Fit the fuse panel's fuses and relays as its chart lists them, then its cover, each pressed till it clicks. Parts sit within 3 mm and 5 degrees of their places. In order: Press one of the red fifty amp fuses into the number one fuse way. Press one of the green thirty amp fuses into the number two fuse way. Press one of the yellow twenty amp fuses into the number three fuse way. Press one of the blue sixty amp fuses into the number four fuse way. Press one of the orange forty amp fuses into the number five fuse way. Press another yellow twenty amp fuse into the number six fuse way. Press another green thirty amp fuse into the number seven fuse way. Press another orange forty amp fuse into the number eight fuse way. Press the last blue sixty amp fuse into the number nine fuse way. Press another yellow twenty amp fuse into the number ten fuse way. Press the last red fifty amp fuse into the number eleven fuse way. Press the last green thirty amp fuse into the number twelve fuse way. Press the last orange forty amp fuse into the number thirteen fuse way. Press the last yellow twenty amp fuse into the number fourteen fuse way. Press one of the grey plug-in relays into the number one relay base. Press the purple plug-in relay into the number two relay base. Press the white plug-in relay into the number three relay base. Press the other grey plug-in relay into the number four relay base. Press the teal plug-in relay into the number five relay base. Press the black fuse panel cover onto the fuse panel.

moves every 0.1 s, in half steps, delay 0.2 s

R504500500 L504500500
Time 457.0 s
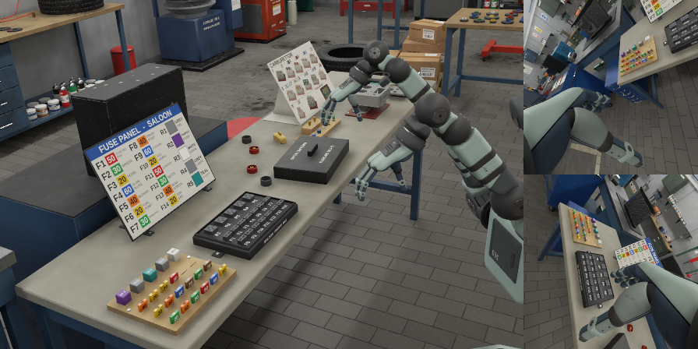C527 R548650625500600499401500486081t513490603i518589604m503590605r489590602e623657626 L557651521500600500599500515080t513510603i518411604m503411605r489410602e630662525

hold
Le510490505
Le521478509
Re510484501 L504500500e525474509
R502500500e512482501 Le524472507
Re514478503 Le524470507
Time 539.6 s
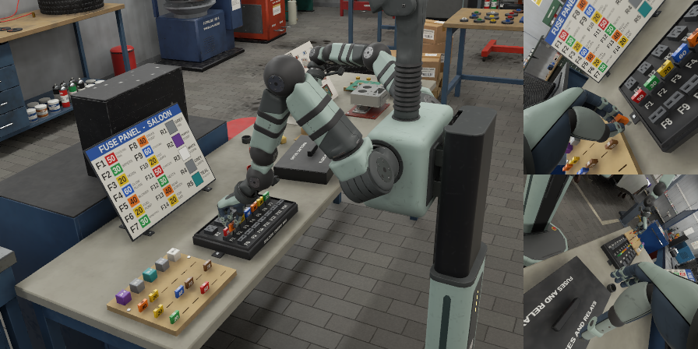C527 R537683736500600500461500408081t513490603i518589604m503590605r489590602e586627699 L469707590496600503589505454002t512468605i520454606m505453606r491464547e509594554

L509542515
L502528500
hold
hold
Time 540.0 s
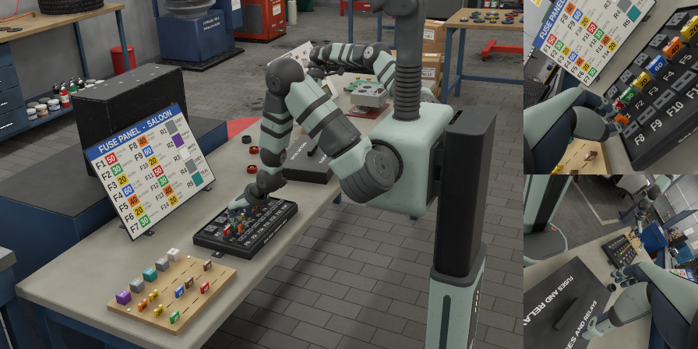C527 R537683736500600500460500408081t513490603i518589604m503590605r489590602e586627699 L473715598496600503589505455002t512468605i520454606m505453606r491464547e509600570

hold
hold
hold
L498500496
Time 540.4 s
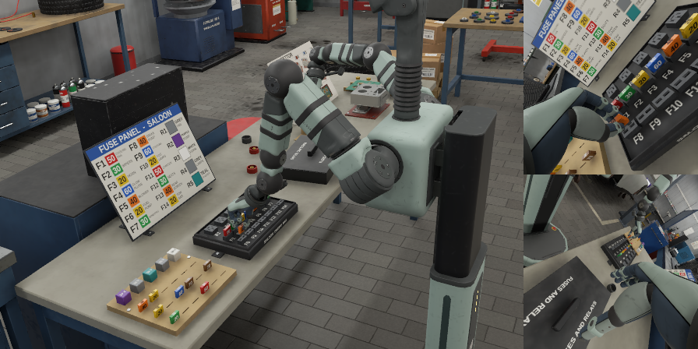C527 R537683736500600500461500408081t513490603i518589604m503590605r489590602e586627699 L473715598495600503589506455002t512468605i520454606m505453606r491464547e509601570

L498500494
hold
hold
hold
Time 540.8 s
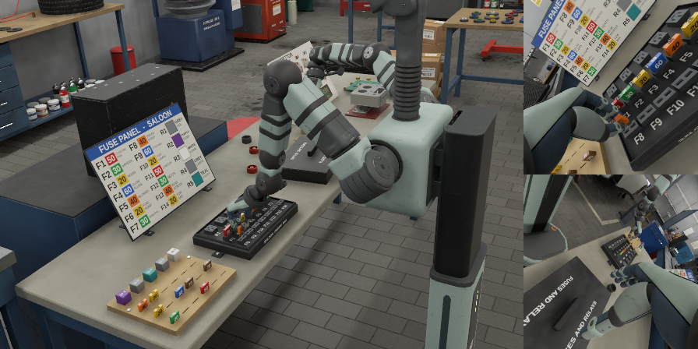C527 R537683736500600500460500408081t513490603i518589604m503590605r489590602e586627699 L473715597495600503589506455002t512468605i520454606m505453606r491464547e508601570

L500502498500498502500
L500506496500496502500
L502510496
L502512498
L500514498
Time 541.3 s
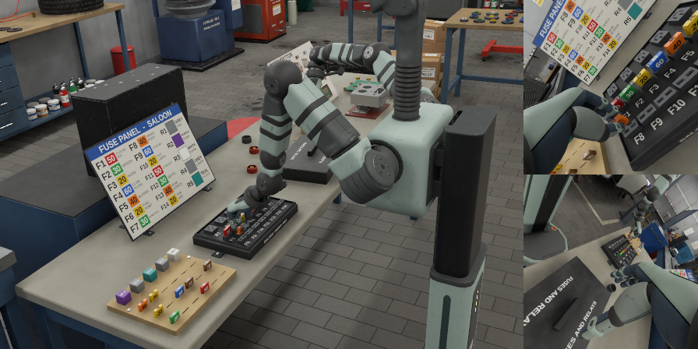C527 R537683736500600500461500408081t513490603i518589604m503590605r489590602e586627699 L473716597494600503590506456002t512468605i520454606m505453606r491464547e508601571

L500514498
L502510496
hold
hold
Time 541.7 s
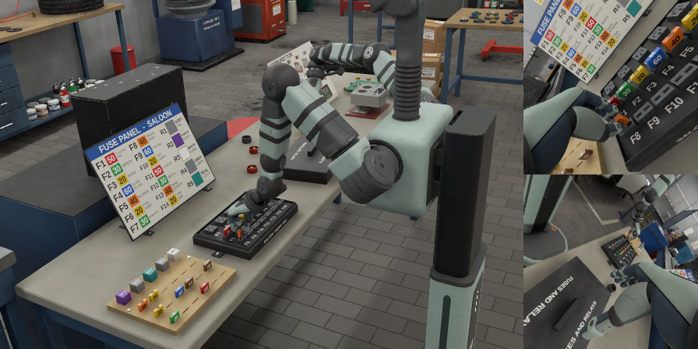C527 R537683736500600500461500408081t513490603i518589604m503590605r489590602e586627699 L473718597494600503590507456002t512468605i520454606m505453606r491464547e507604573

L502512496t504478490i497513494m499511494
L502522496t507464478i495520490m499518489r500500501
L502524496t509455464i493526484m498524483
L500524494t510455463i493526484
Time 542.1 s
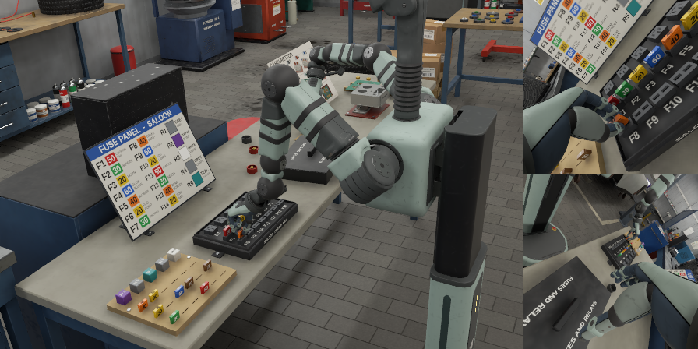C527 R537683736500600500461500408081t513490603i518589604m503590605r489590602e586627699 L473719597494600503590507456002t512468604i521454606m505453605r491464547e506605573

L500520496t509455464r500500499
hold
hold
hold
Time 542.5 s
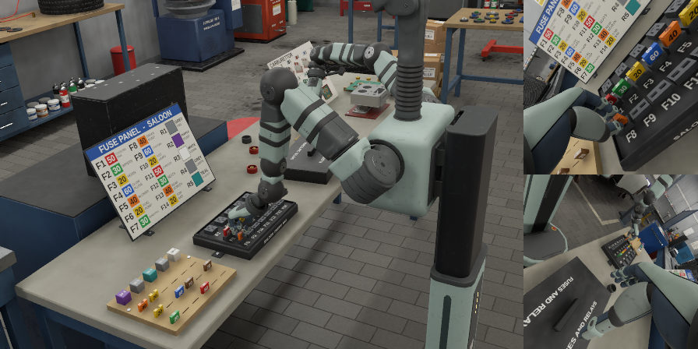C527 R538683736500600500461500408081t513490603i518589604m503590605r489590602e586627699 L473721597493600504590508456000t512467604i520454605m505453605r491464548e505606574

L500508496t504473486i497514494m499513493
L500500494t500499500i500500501m500501500
L500498496t500501500i499499500m501500500
L502494496m501499500
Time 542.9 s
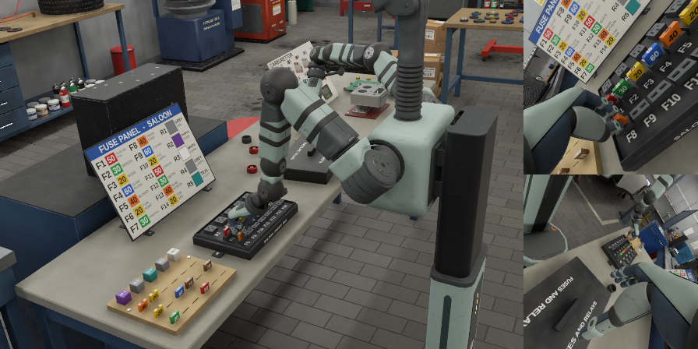C527 R537683736500600500461500408081t513490603i518589604m503590605r489590602e585627699 L473721597494600504590507456001t512468604i521454606m505453605r491464547e505606574

L502476496t500499499i499499499
L497458490t500499499m500499499
L482452469t500503499i500495499m500496499r500500501
L465460444500502498500t500507500i500492500m500492500r500501504
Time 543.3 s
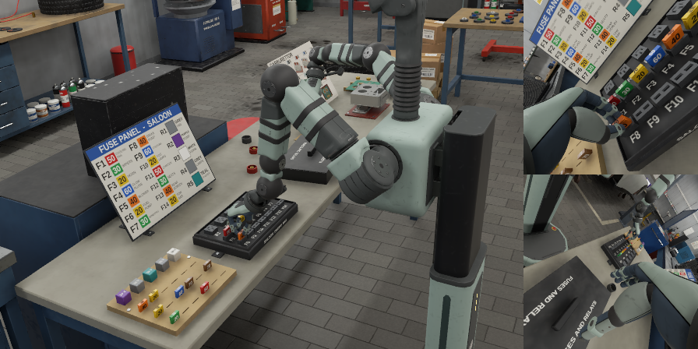C527 R537683736500600500461500408081t513490603i518589604m503590605r489590602e586627699 L472718597495600503590506456007t512471605i520452606m506451605r491464547e507604573

L450478427
L441496419498502498500m500497501r500501505
L439502417498504498500r500501505
L441502417498504496500
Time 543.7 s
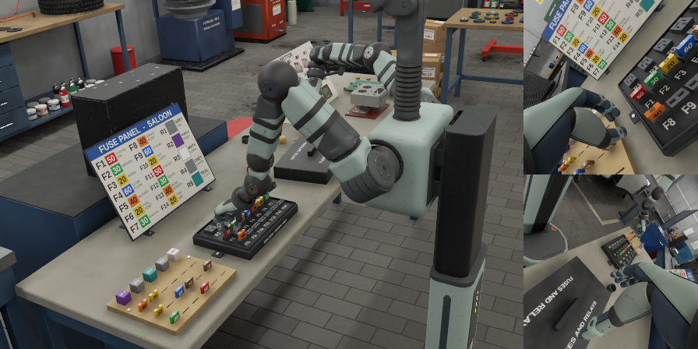C527 R537683736500600500460500408081t513490603i518589604m503590605r489590602e586627699 L464711585496600503589505455019t512476604i520445605m506444605r491465550e505598556

L443502415
L443502415500502498500r500500501
L441504417500504498500
L441504417498504498500
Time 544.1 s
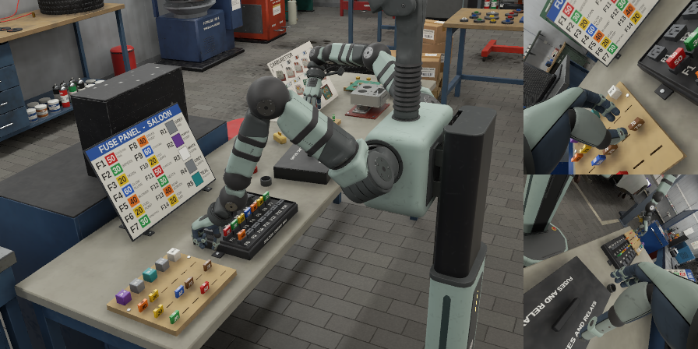C527 R537683736500600500461500408081t513490603i518589604m503590605r489590602e586627699 L451712567498600502588503453020t512477604i520444605m506445606r491466555e500601538

L441506417498502498500
L445512423498502498500
L463538446
L482564471
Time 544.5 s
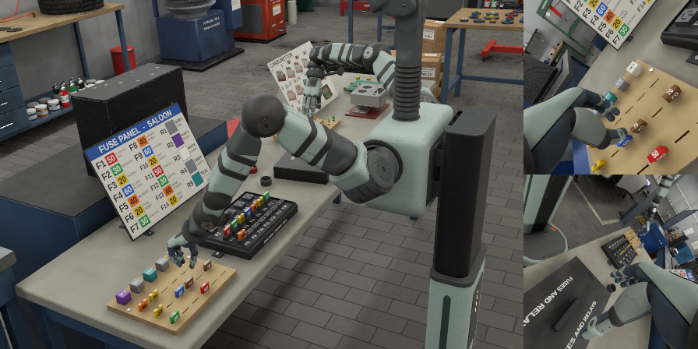C527 R537683736500600500461500408081t513490603i518589604m503590605r489590602e586627699 L438713549500600501587501451020t512477604i520444605m506445606r491466555e497606526

L493562488
L498546498
L502524500
hold
